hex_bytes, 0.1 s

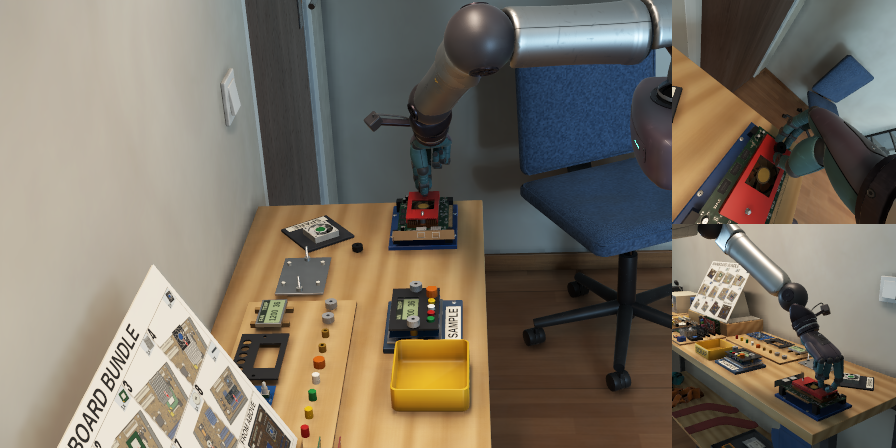R 96 870 1891, 0 100 -1, 2 1 100, 14, tips 15 32 124, 24 61 125, 6 61 125, -10 43 55, -22 42 51. Base. Camera 1756, -4 44 90, 100 8 0

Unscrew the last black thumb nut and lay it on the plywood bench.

8078077FE8058059CCBC78057CA8008028338008088447FE8027E381D7F77FD80E800800800
